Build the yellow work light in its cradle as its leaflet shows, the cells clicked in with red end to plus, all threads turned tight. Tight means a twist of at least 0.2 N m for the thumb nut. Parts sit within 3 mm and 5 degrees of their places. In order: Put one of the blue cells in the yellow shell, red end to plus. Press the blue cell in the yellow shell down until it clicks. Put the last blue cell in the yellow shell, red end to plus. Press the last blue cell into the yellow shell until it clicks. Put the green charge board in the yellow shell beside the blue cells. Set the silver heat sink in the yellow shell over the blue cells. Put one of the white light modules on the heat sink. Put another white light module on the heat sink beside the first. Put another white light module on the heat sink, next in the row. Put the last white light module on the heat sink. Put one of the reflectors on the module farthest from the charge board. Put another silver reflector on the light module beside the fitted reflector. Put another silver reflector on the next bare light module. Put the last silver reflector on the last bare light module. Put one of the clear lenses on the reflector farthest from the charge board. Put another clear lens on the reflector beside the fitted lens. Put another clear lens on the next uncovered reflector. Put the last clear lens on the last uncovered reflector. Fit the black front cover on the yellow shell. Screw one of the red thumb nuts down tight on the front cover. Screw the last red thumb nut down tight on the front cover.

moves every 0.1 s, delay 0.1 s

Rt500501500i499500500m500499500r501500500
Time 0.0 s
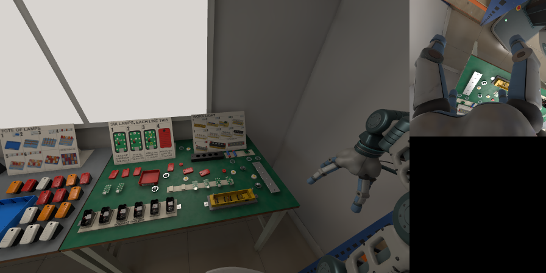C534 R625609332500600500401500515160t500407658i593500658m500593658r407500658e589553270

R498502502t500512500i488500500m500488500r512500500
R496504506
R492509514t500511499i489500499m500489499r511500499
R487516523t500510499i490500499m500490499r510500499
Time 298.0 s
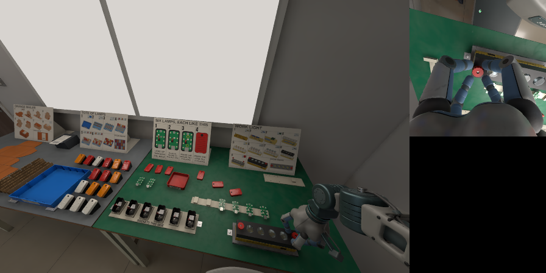C534 R589653305500600500419500559035t500473657i526500657m500527658r473500658e585553242

R500500500500444500500
R500500500500444500500
R500500500500443500500
R500500500500443500500
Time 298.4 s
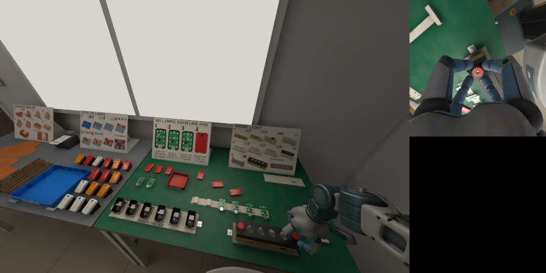C534 R589653305500600500402500480035t500473657i526500657m500527658r473500658e585553242

R500499500501444500500
R500499500501444500500
R500500500500456499500
R500500500500478499500
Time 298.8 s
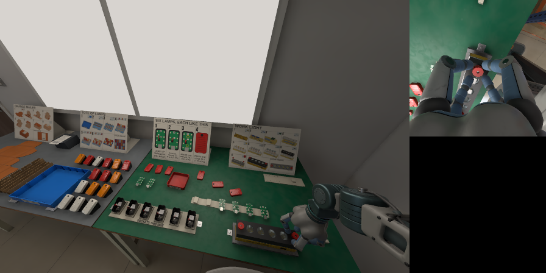C534 R589653305499600500449500414035t500473657i526500657m500527658r473500658e585553242

R500500500
hold
hold
R500501500t500505500i496500500m500494500r506500500
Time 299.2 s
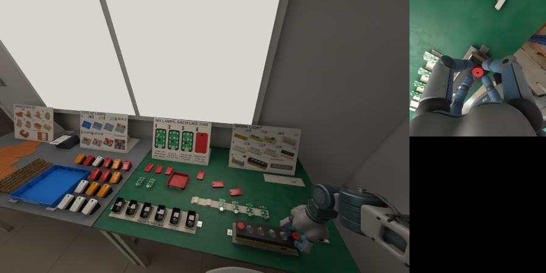C534 R589653305500600500467500406035t500473657i526500657m500527658r473500658e585553242

R500502500
Rt500505500i496500500m500494500r506500500
R500501500500504500500t500505500i496500500m500494500r506500500
R500500500500523500500t500505500i496500500m500494500r506500500
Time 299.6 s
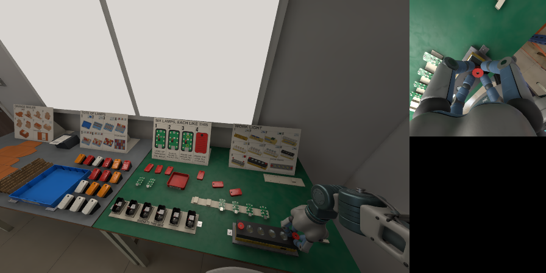C534 R589654305500600500466500406024t500478658i522500657m500521658r479500658e585553242

R500500500500544500500t500503500i496500500m500499499r501500499e501498503
R500501500500554500500t500502499i498500499m500495498r504500498
R500501500500556500500t500505497i493500496m500490495r509500495
R500500500500557501500t500508496i490500495m500486494r514500494
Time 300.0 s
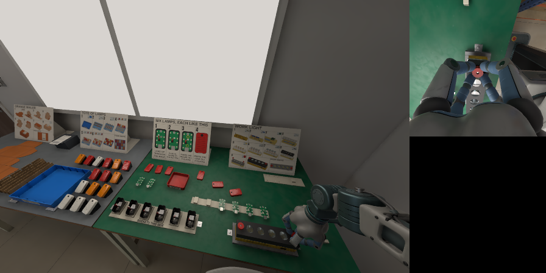C534 R589654305500600500417500444022t500480658i521500658m500520658r480500658e586553243

R500500500500557500500t500509495i488500494m500486493r514500493
R500500500500557500500t500508496i489500495
R500500500500556500500r513500494
R500500500500556500500
